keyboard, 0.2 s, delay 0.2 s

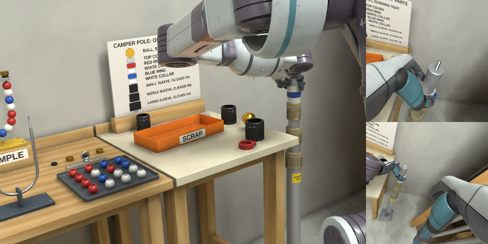R 626 201 1493, 0 100 0, -18 0 98, 119, tips 21 -14 152, 30 130 154, 6 130 155. L 393 396 1708, 47 70 53, 75 -1 -66, 24, tips 22 -27 153, 22 -89 154, 9 -54 82. Camera 1367, -2 29 96, 100 7 0

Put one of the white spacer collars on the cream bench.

L> r43 x15 middle 0 -2 -1
